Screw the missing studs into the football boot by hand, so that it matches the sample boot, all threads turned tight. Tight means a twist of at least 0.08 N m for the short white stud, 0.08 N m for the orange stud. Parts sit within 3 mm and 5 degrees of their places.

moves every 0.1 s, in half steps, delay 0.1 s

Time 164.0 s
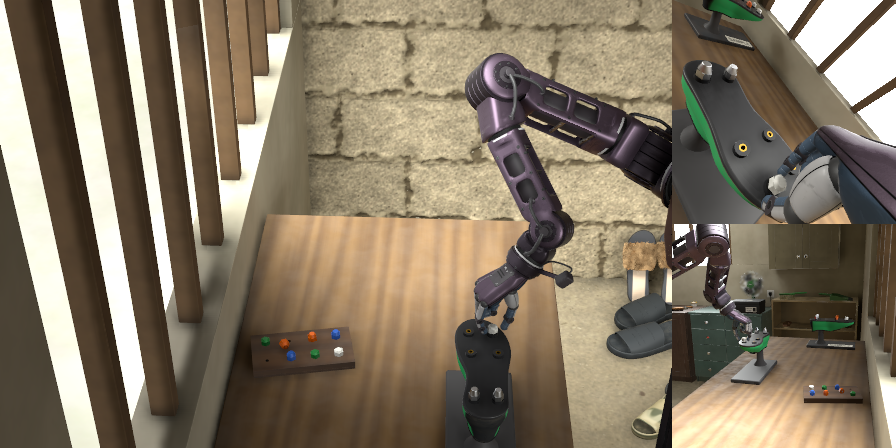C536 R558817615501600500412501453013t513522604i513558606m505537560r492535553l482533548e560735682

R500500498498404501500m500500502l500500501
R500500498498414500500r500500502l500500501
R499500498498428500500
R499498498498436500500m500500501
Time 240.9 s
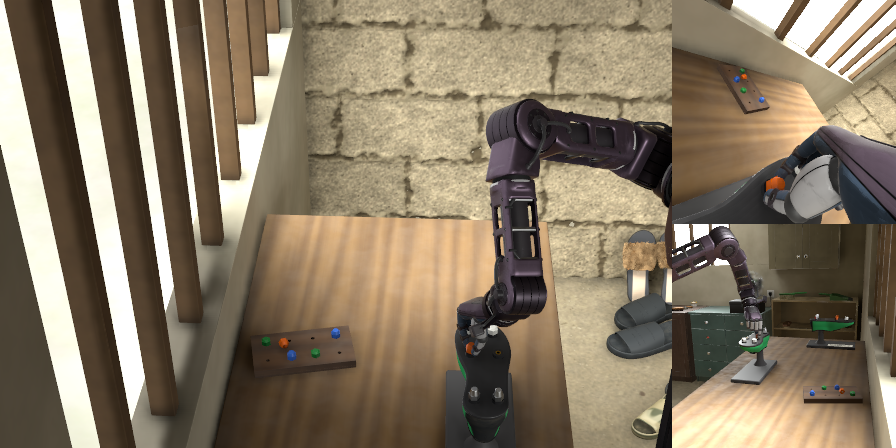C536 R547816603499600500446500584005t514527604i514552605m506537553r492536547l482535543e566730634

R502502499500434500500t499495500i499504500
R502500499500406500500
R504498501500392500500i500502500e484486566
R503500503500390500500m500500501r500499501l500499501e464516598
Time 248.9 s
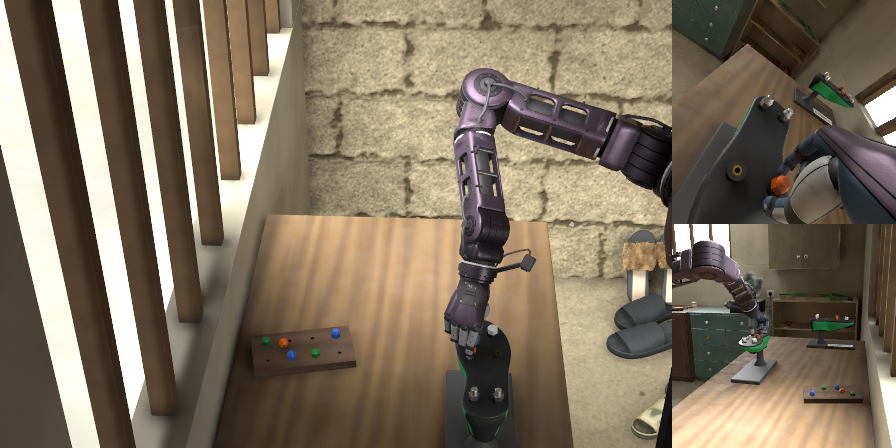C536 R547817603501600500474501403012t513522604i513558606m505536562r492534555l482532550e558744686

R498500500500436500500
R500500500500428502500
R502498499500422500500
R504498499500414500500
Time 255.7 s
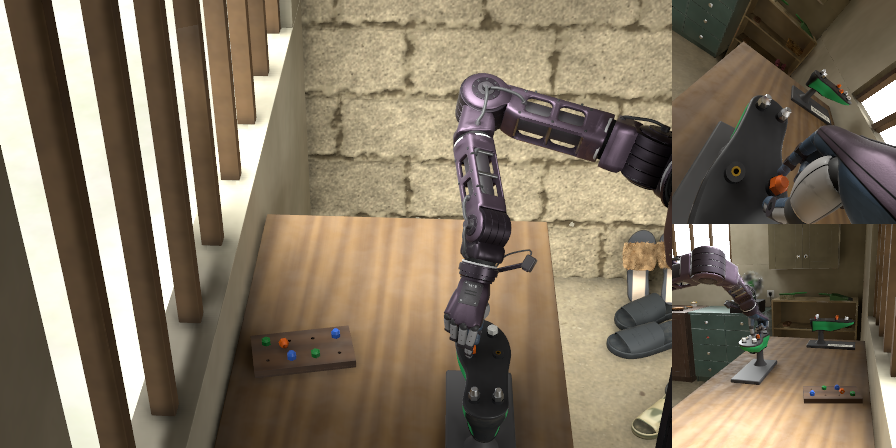C536 R547817603501600501473501404012t513522604i513557605m505536562r492534555l482532549e557747687

R499498498500432502500e495532503
R500498500500426500500
R502500500500422500500
R504500499498410500500
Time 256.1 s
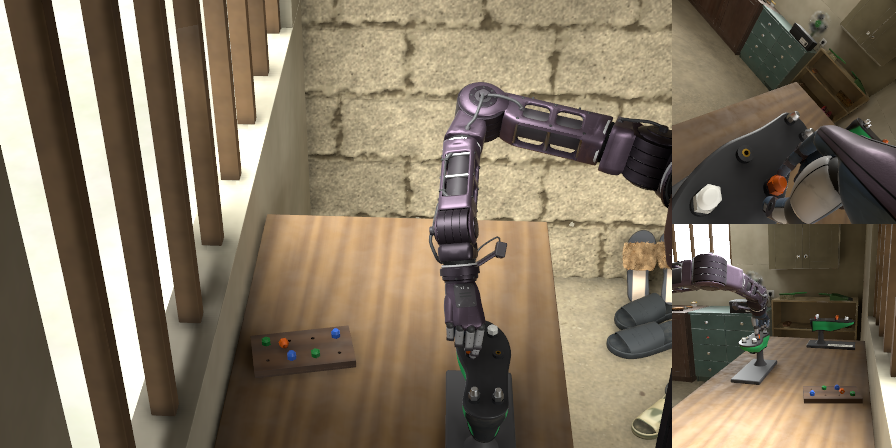C536 R547817603500600501525500403012t513522604i513557605m505536562r492534555l482532550e556755686

R505500497500396500500
R503500497500392500500e483522424
R503500497500392500500e486506410
R504498499500426500500
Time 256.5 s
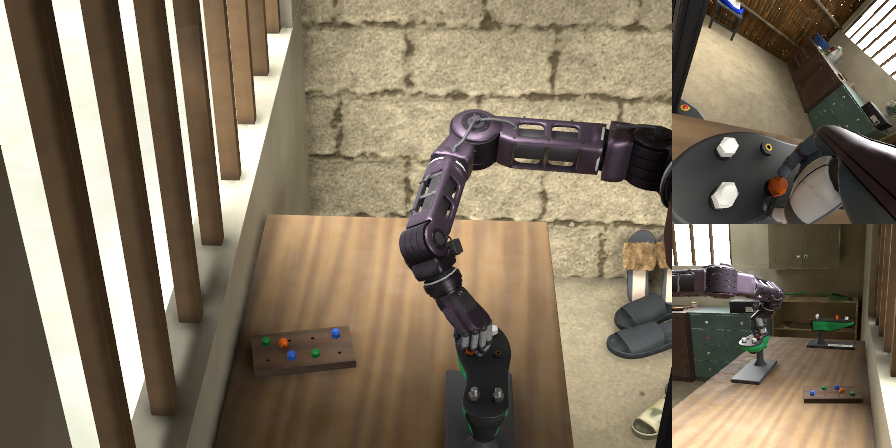C536 R547817603501600500585500447012t513522604i513557605m505536562r492534555l482532550e552760671

R504498501500468500500
hold
hold
R502500499501474502500t500503500i500498500e501474469
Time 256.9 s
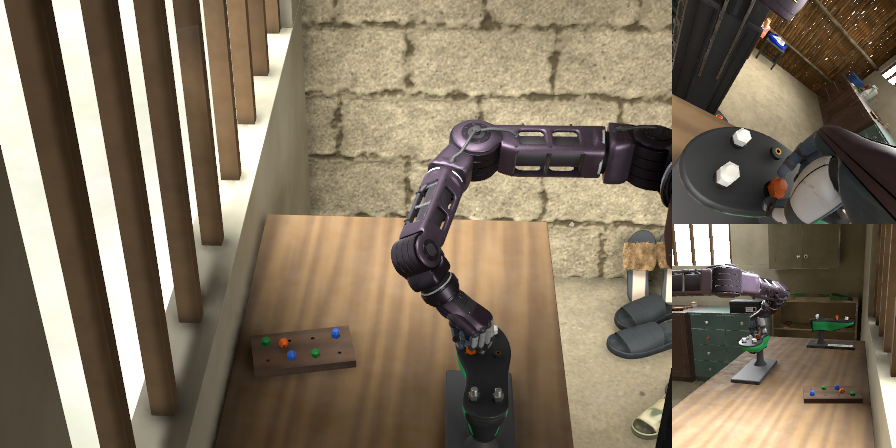C536 R547817603501600500592499460012t513522604i513557605m505536562r492534555l482532550e552760667

R505500497500448500500t500504500i500497500e505436427
R503498497500448500500i500497500e513422419
R500496498500464502500t500504500i500496500e517436436
R501498502500480502500t500499500e512464460
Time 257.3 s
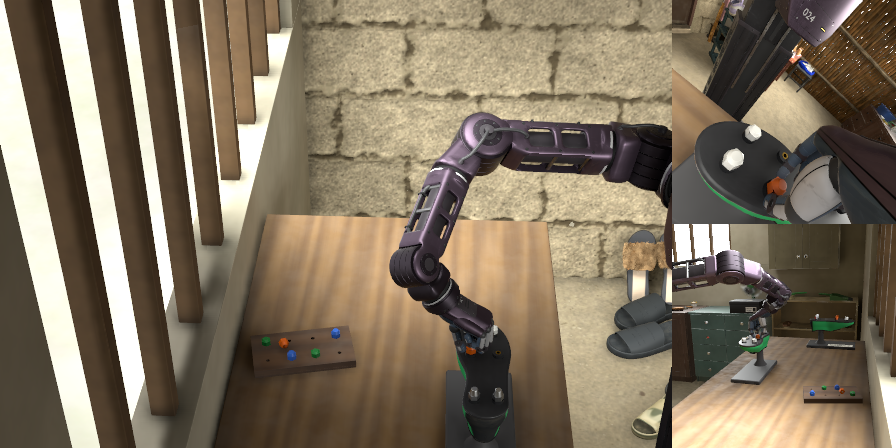C536 R547817602501600500599499489008t513524604i513554605m505536562r492534555l482532550e553750656

R501498502i500496500
Ri500496500
R502500500502504500500t500501500i500499500
R502500499502522500500t501508498i501493497m500500499l500501499
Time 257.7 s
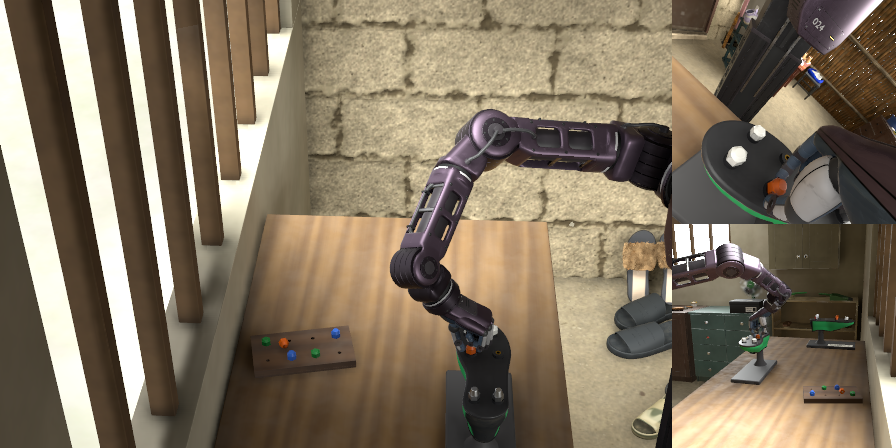C536 R547817603500600500600500494008t513524604i513552606m505536562r492534555l482532550e555745651

R502500500500546500500t502517495i503485494m500500497r500500497l500500498e491512553
R502500500500578500500t502522492i504480491l501500498e489526592
R501500502500604500500m500500497l501500498e494534620
R502498500500616502500m500500497r499500498l501500498e504538624
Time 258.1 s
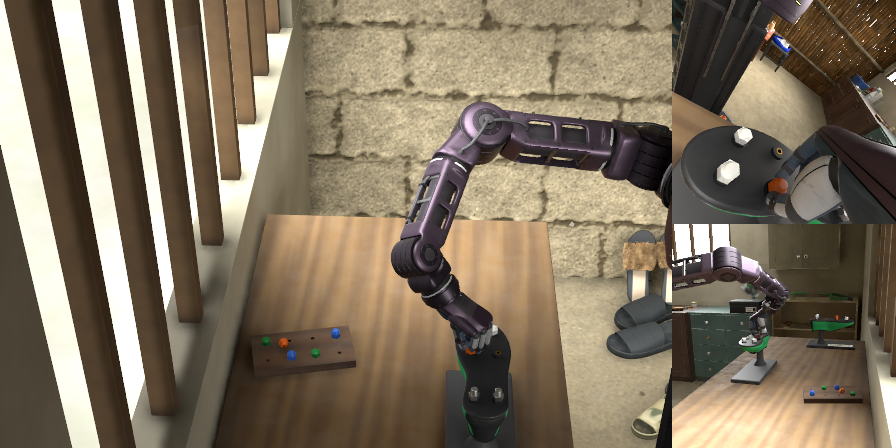C536 R547817603501600501589500454003t512527604i513550605m506536560r492534553l482532548e553747661

R502498500500618502500t504519493r499500498l500500498e513522610
R502498500498606500500m500500497r500500498l500500498
R500498500498592500500t504518493r500500498l500500498
R500498498500582502500e519428508
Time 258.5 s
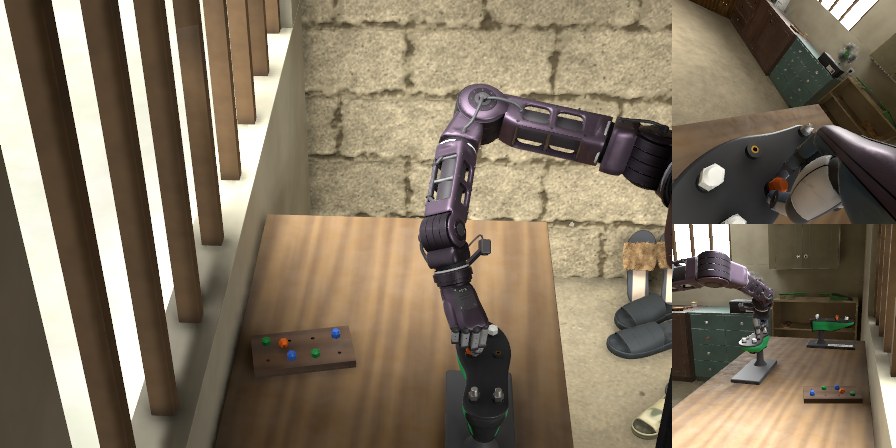C536 R547817603501600501522500402003t512528604i513551605m506537556r492534550l482533546e556748684

R502498500500568502500m500500498r500500498l500501498
R504498501498554500500e514442485
R504498501500548498500e505488503
R504498501500546500500i504480491m500501498r500501499l500501499e497524520
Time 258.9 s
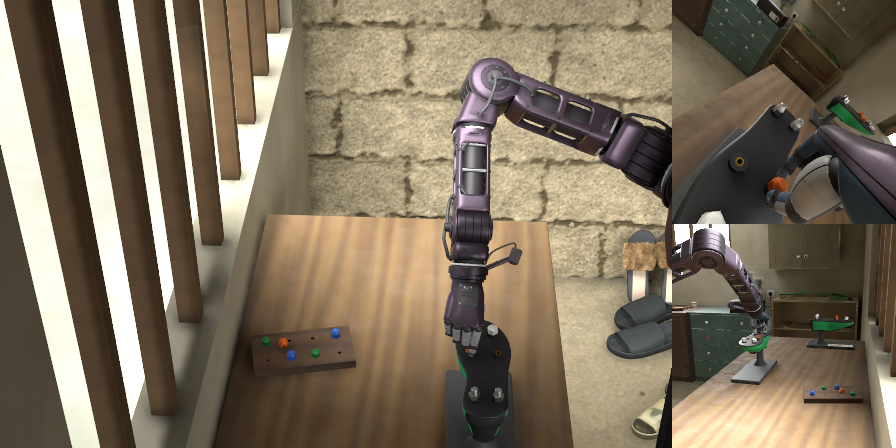C536 R547817603501600500478500402003t512528604i513551605m506537554r492534548l482534544e559737682

R504498501500550500500e492546525
R504500501502572500500e486570517
R502500500502600500500
R501498502500618502500t504518493i504480492r500501499l500501500
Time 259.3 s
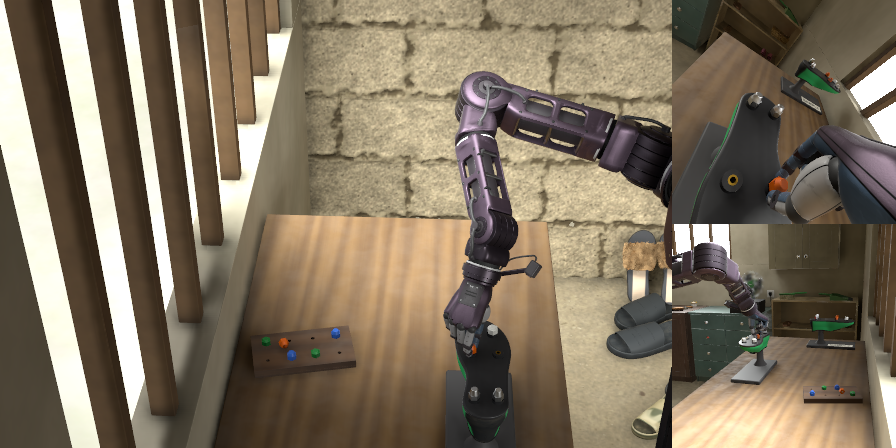C536 R547817603501600500433501426003t512528604i513551605m506538553r492535548l482534543e556748683

R504498501500622502500e485486406
R504498499500620500500e499442374
R504498501502622500500e518416354
R504498501504622501500e539414351
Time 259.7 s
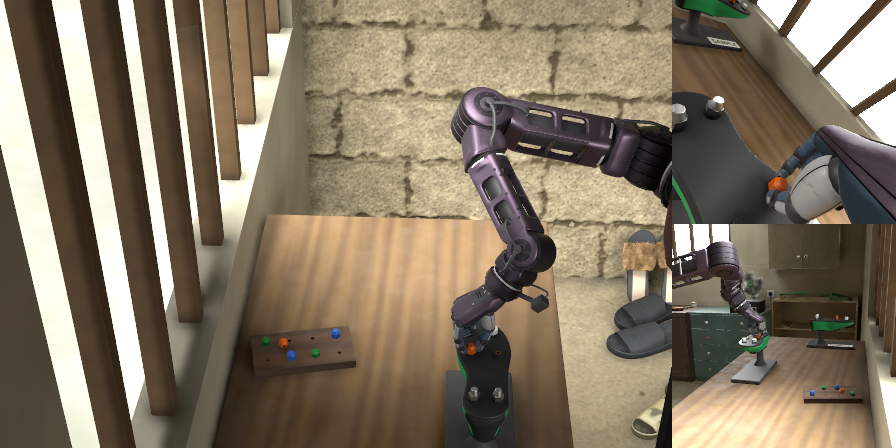C536 R547817603501600498400501505003t513528604i513551605m506538553r492536547l482535543e556739659

R503498503504622501500e556426359
R503496503502624500500e558450376
R502496500502620500500e535490414
R504496499502582500500
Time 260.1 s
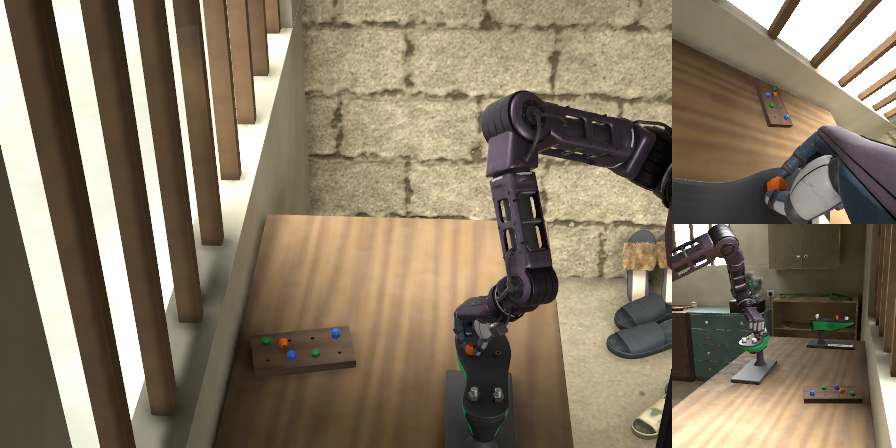C536 R547817603499600499433500574004t514528604i513550605m506538553r492536547l482535543e564729638

R504498501500532500500
R504498501500506500500
hold
Rt501517494i503483493
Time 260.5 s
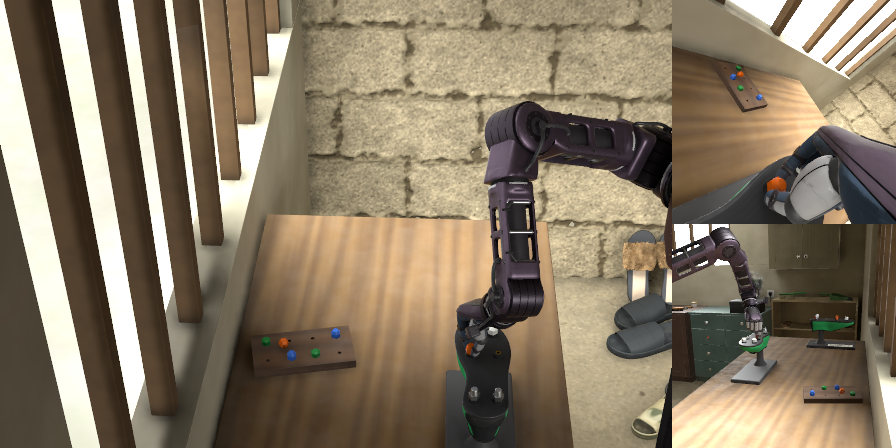C536 R547817603499600500453500589004t514527604i513550605m506538553r492536547l482535543e566731633

R504498499500496500500t500507498i501493498
R504498499500492500500t500499500i500501500
R504498499500480500500t500497500i499503500
R504498501500468500500t500495500i500504500
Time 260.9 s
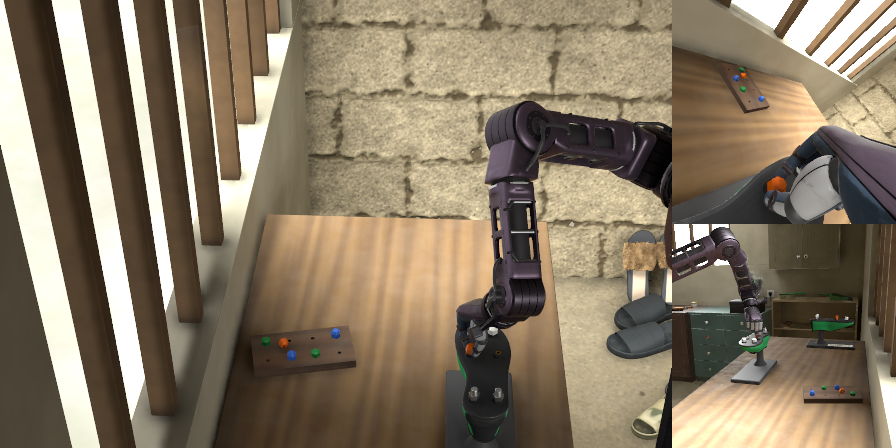C536 R547817603500600500447500585007t514526604i513553605m506538553r492536547l482535543e566730633

R502498500500436500500e505474522
R500498500500402500500i500502500m500500501r500500501l500500501
R504498501500384500500t499499500i499502500m500499505r500500503l500498502e486482569
R506500501500380500500r500499503l501497503e460520610
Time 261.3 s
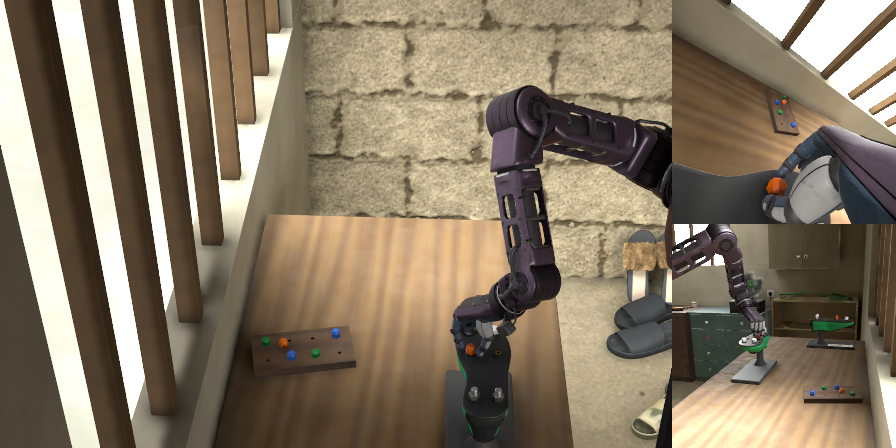C536 R547817603500600500411500546012t514522604i513555605m506538553r492536548l481535543e566726638

R504500499498380500500m500500505r500498505l500499503e445560645
R500500498498382500500m500500502r500499504l500500503e454586662
R500498500498384500500m500500502l500500502e475598658
R500498500498384501500m499500502r500500503l501499503e496590641
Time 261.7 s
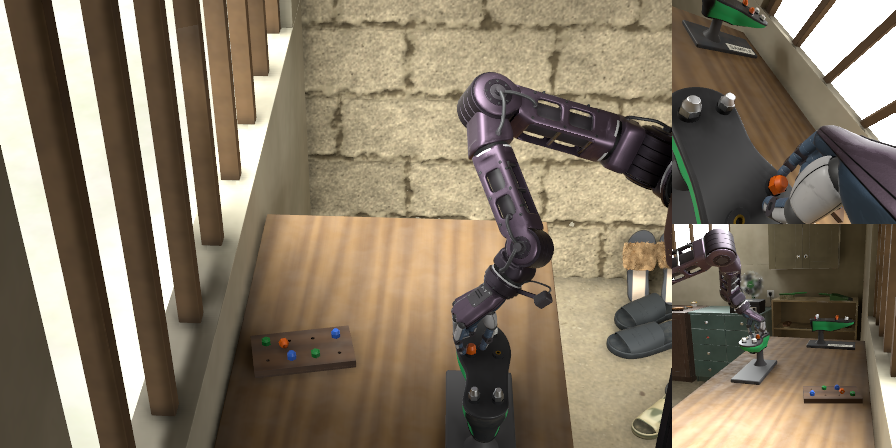C536 R547817603501600500412501452012t513522604i512557605m506537558r492534553l482533548e556741673

R500498500498396501500
R500498500500414502500m500500502
R500500498500424500500m500500502
R499500498500430500500e504492509
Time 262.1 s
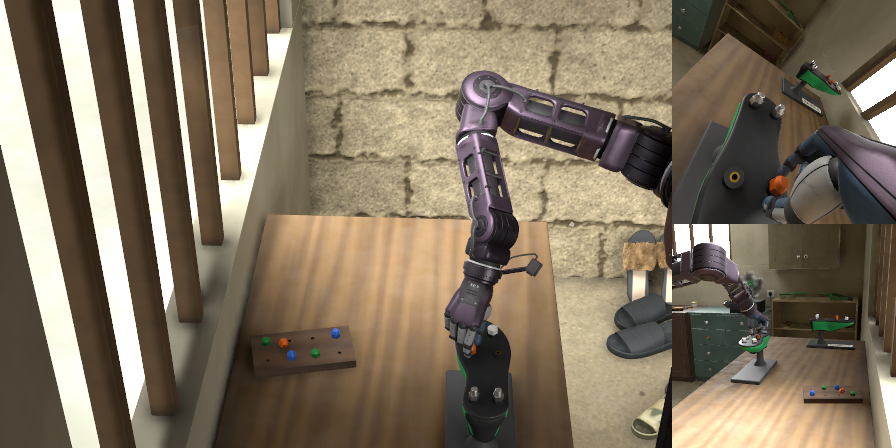C536 R548817603500600500456500410012t513522604i512557605m505536560r492534555l482532550e557746685

R497498497498434500500m500500502e498518508
R498498500498436500500e494548515
R502500500500436500500e492562508
R504500499500450500500
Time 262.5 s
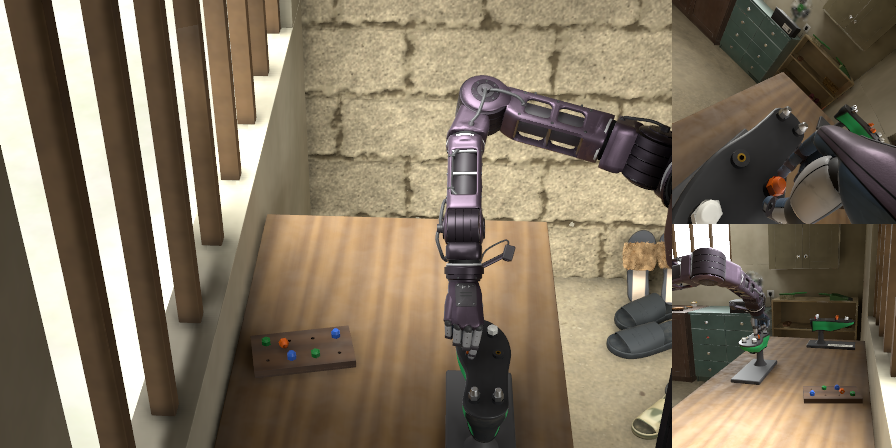C536 R547817603501600500509500400012t513522604i512557605m505536562r492534555l482532550e557753687

R504498499
R504498499500494502500
hold
Ri500499500
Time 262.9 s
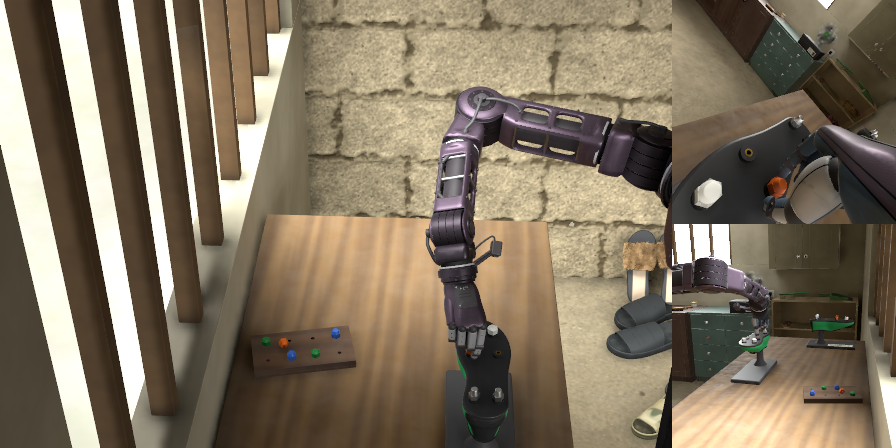C536 R547817603500600500519500402012t513522604i512557605m505536562r492534555l482532550e556755687

R502500499500484500500t500504500i501495500
R502498499500458500500
R500498498500450500500i501495500
R502500499500458500500t500503501i500495500
